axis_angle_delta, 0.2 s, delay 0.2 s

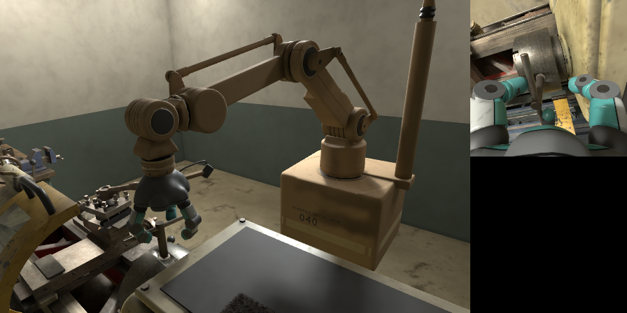R 744 -64 1297, -1 0 -100, 71 70 0, 66, tips 0 -43 117, 37 21 117, -38 22 117. Camera 1040 385 1623, -70 -63 -34, -65 76 -5

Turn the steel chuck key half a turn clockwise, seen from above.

position: 1.3 -0.1 0.0; rotation: 0.00 -0.01 -1.00 36.0; gripper: 6.6; thumb: 0.0 0.0 0.0; index: 0.0 0.0 0.0; middle: 0.0 0.0 0.0
